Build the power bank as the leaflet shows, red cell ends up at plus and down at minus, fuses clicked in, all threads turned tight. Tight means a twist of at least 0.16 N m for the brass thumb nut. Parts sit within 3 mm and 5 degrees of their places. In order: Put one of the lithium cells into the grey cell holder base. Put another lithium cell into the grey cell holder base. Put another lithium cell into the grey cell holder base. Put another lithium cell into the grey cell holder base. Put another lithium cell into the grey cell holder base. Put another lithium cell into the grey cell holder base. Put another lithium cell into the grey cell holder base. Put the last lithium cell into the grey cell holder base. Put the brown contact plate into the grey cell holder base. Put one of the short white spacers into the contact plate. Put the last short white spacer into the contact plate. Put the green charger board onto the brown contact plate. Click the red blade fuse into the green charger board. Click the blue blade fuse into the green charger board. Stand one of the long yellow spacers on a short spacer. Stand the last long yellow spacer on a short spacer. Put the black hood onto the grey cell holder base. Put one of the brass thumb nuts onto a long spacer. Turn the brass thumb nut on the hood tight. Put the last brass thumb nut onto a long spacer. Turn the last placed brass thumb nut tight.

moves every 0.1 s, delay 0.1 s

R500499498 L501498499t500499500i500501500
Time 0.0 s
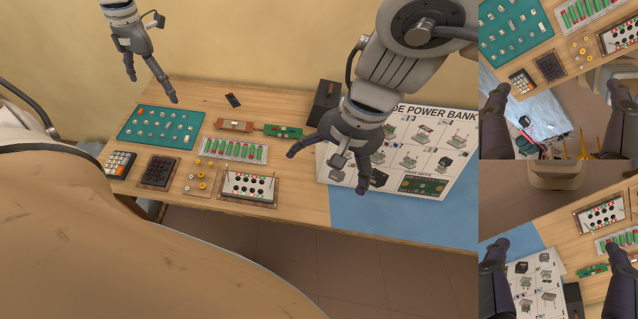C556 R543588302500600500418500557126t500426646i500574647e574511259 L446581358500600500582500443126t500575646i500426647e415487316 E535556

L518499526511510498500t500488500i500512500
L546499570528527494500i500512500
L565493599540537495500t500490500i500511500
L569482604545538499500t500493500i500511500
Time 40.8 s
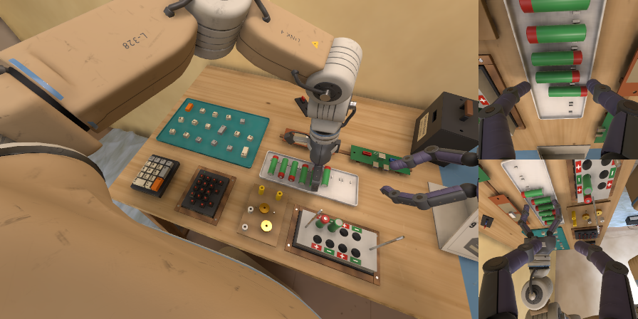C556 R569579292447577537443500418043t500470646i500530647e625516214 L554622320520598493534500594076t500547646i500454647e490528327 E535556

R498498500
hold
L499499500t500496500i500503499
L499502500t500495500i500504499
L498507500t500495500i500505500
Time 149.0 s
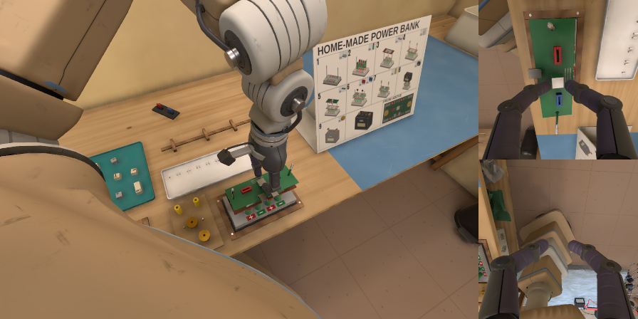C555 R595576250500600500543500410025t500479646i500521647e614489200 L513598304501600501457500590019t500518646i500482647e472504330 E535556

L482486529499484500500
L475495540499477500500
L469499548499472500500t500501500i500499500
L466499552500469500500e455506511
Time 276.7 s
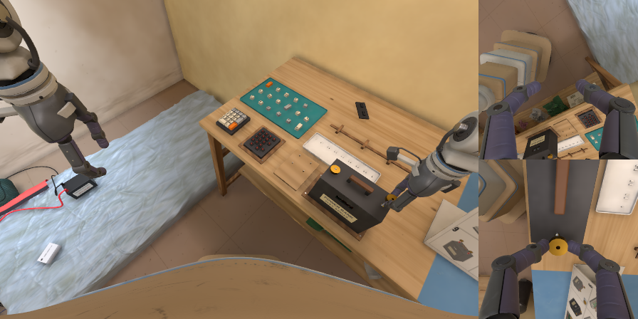C557 R595619296501600498568501573020t500481645i500518646e632523270 L436580302500600500474500597047t500532646i500468647e390494276 E500557

R499503499
hold
hold
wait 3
R498498499
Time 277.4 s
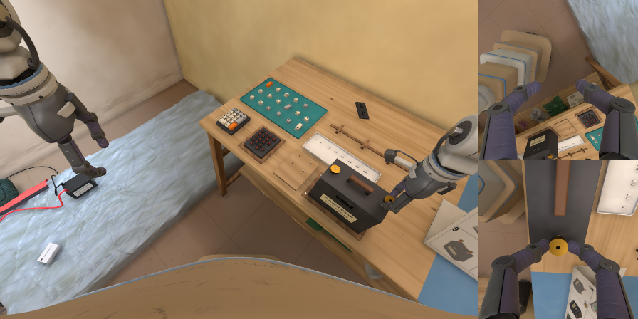C557 R595621296501600499568501573020t500481645i500518646e633525270 L436580302500600500474500597047t500532646i500468647e390494276 E500557

hold
hold
hold
R499501499
R500503499
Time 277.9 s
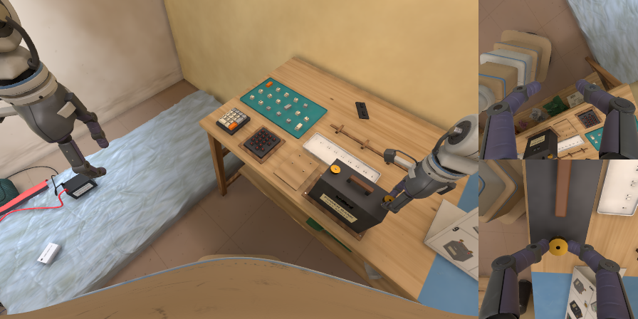C557 R594621296501600499568501573020t500481645i500518646e632525271 L436580302500600500474500597047t500532646i500468647e390494276 E500557

R500504499
R499503499
R499502499
hold
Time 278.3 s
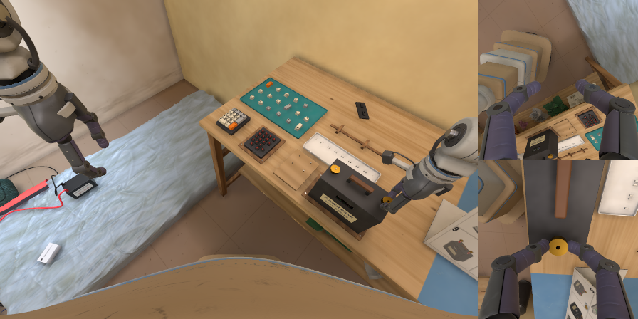C557 R594623296501600498568501573020t500481645i500518646e632526271 L436580302500600500474500597047t500532646i500468647e390494276 E500557

hold
hold
R500502499501502500500
R500505499501505500500
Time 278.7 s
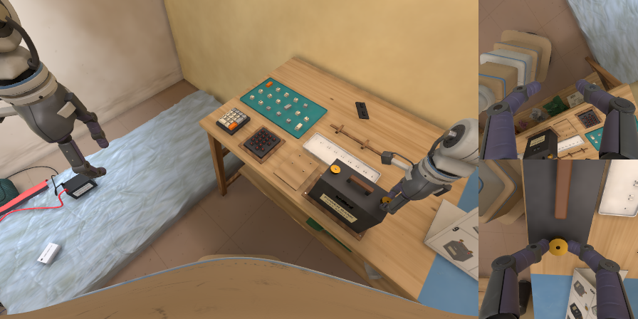C557 R594623296501600499568500573020t500481645i500518646e632526271 L436580302500600500474500597047t500532646i500468647e390494276 E500557

R500504499500510500500e502508500
R500500499500516500500e502507499
R500499499500532500500
R500499499500547500500
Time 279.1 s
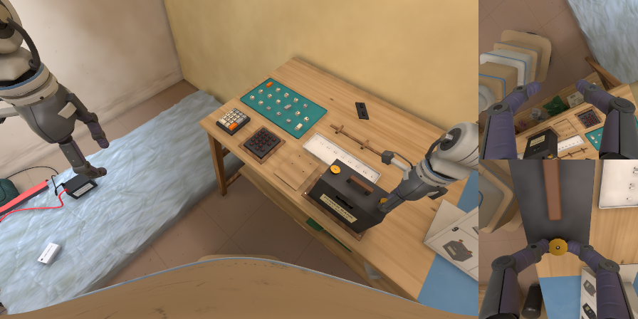C557 R595625296500600499581500558019t500481645i500517646e633529271 L436581302500600500474500597047t500532646i500468647e390494276 E500557

R500499499500554500500
R500499499501557500500
R500499499501557500500
R501499499500558500500e499500500
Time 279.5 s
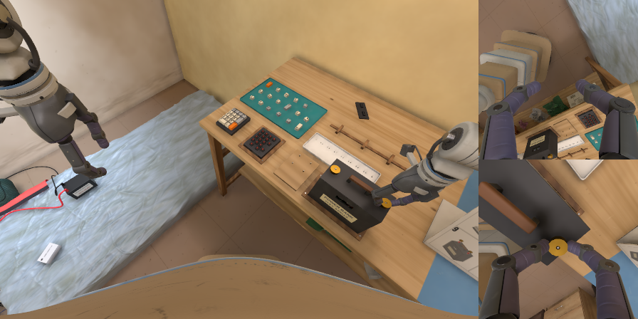C557 R595625296499600499599500484019t500481645i500518646e634530270 L436581302500600500474500597047t500532646i500468647e390494276 E500557

R500499499500557500500
R500499498500557500500
R500499498500557500500
R500499498500557500500e500499500
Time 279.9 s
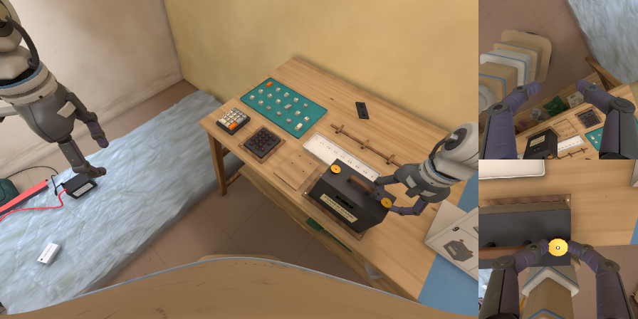C557 R595625296499600500556500417019t500481645i500517646e634531269 L436580302500600500474500597047t500532646i500468647e390494276 E500557

R500499498500557500500
R500499498500556500500
R499499498500557500500
R499499498500557500500
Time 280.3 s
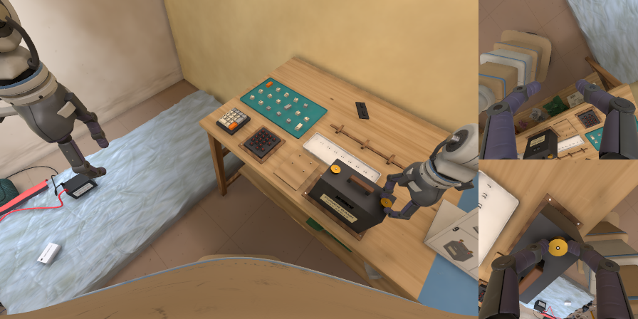C557 R595625295499600501477500403019t500481645i500518646e635531268 L436580302500600500474500597047t500532646i500468647e390494276 E500557

R499499498500556500500e499500502
R499499498500556500500
R499499499500557500500
R499499499500556500500
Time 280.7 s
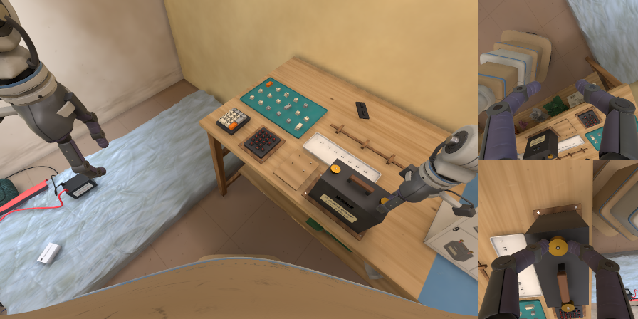C557 R595625295500600501413500451019t500481645i500517646e635532268 L436580302500600500474500597047t500532646i500468647e390494276 E500557

R499499499500556500500e498497504
R499499499500552500500
R499499499500535500500
R499499498501513500500
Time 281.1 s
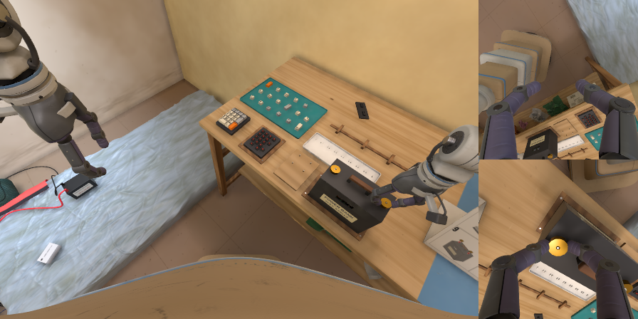C557 R595625295501600501403501524019t500481645i500518646e634532269 L436580302500600500474500597047t500532646i500468647e390494276 E500557

hold
hold
R500498499t500509497i500488496
R500497499499496500500t500503499i500496499
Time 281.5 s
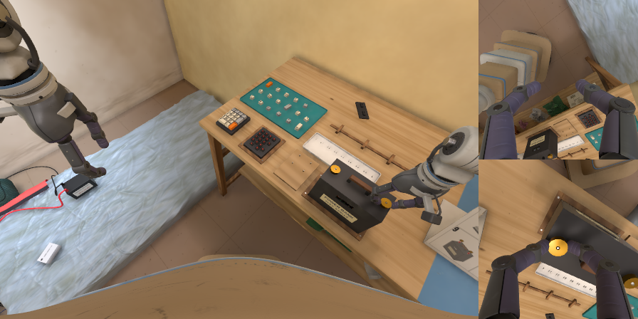C557 R594625295501600502404500529019t500481645i500518646e634532269 L436580302500600500474500597047t500532646i500468647e390494276 E500557

R500496499499476500500t500499500i500501500e498496502
R500495500499455500500t500497500i500503500e500494501
R499494500499444500500t500497500e499494502
R499494499499441500500t500498500
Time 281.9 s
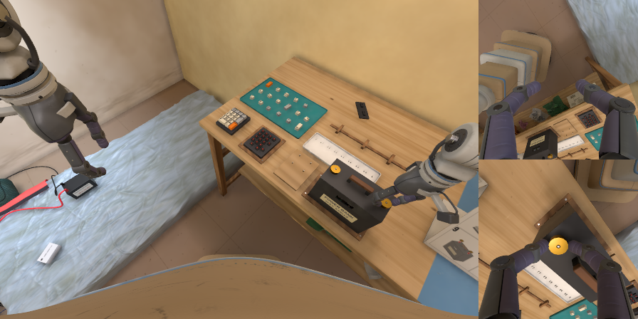C557 R595624296500600500401500486026t500479646i500521647e634531269 L436580302500600500474500597047t500532646i500468647e390494276 E500557

R499496499500440500500
R500497499500441500500t500499500i500501500
R500499499500441500500t500499500i500502500
R500499499500441500500t500499500e497497503
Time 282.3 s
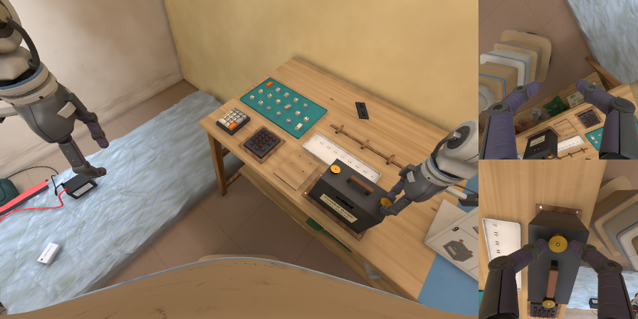C557 R595623296500600500446500416028t500477646i500522646e634530269 L436580302500600500474500597047t500532646i500468647e390494276 E500557

R500499498501441500500
R499498499501441500500
R499498499500441499500
R500499499500441499500e497497504
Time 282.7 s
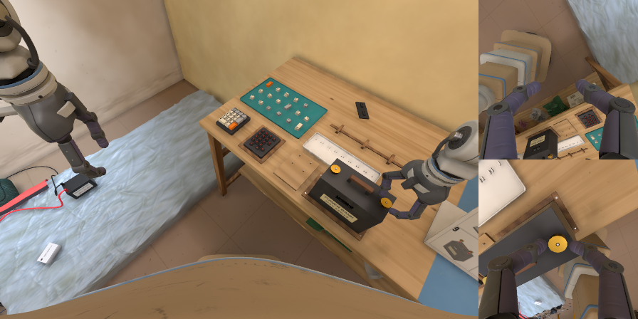C557 R595623296499600500528500404030t500476646i500523646e634529269 L436580302500600500474500597047t500532646i500468647e390494276 E500557

R500499499500440500500
R500498499500440500500
R500498499500440500500
R499499499500440500500e499498502
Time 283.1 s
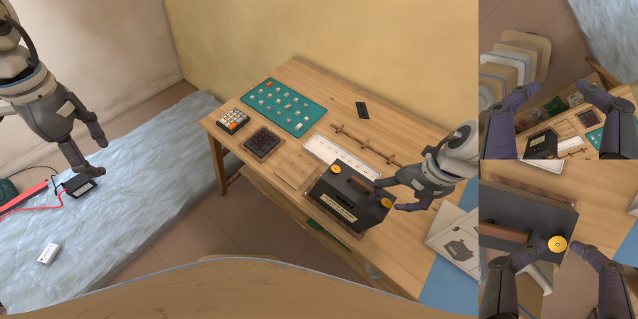C557 R595622295500600500591500458030t500476646i500523646e634529269 L436580302500600500474500597047t500532646i500468647e390494276 E500557

R499501499500440500500
R499502499500441500500
R500503499500441500500e498499503
R500503500501444500500
